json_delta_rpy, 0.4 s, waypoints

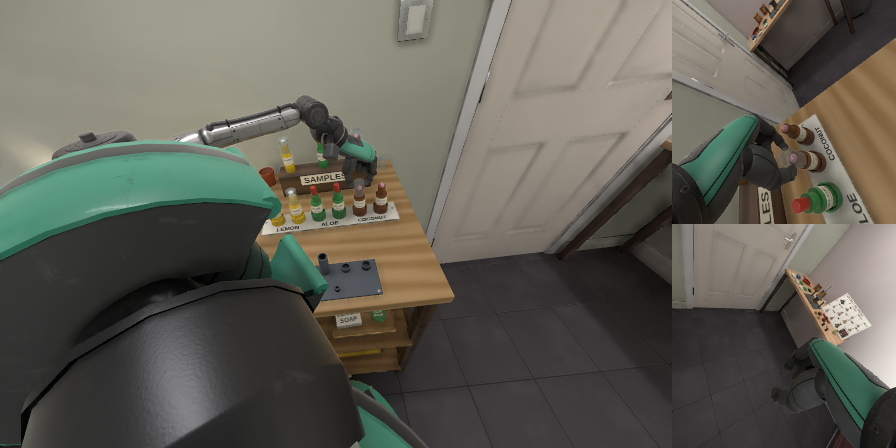R 391 -370 272, 0 0 -100, 98 18 0, 10, tips 15 29 125, 15 65 125, 6 43 74, -10 40 66, -21 39 59. L 393 470 116, 3 15 -99, -93 37 3, 14, tips 15 -26 125, 15 -65 125, 7 -44 65, -10 -42 57, -22 -41 52. Base. Head 57 42. Camera 95 70 469, 33 62 -71, 83 -55 -10

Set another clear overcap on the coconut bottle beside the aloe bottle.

{"right": {"position": {"x": 0.1, "y": 0.3, "z": 0.1}, "rotation": {"roll": -0.2, "pitch": 0.0, "yaw": -0.2}, "thumb": {"thumb_x": -0.1, "thumb_y": 0.3, "thumb_z": -0.1}, "index": {"index_x": -0.5, "index_y": -0.6, "index_z": 0.0}, "middle": {"middle_x": 0.6, "middle_y": 0.3, "middle_z": -0.7}, "ring": {"ring_x": 0.2, "ring_y": -1.0, "ring_z": 0.2}, "little": {"little_x": -0.1, "little_y": 0.3, "little_z": -0.4}}, "left": {"position": {"x": 0.0, "y": 0.0, "z": -2.0}, "rotation": {"roll": 0.2, "pitch": -0.8, "yaw": 0.5}, "grip": 0.00, "thumb": {"thumb_x": 0.9, "thumb_y": -7.3, "thumb_z": -1.3}, "index": {"index_x": 0.9, "index_y": 7.4, "index_z": -1.8}, "middle": {"middle_x": 0.0, "middle_y": -0.1, "middle_z": 0.0}, "ring": {"ring_x": -0.1, "ring_y": -0.1, "ring_z": -0.3}, "little": {"little_x": 0.8, "little_y": 0.8, "little_z": 0.7}}, "base": {"forward": -0.4, "left": 0.2, "turn_left": 0.0}, "head": {"pan": -0.7, "tilt": 0.0}}
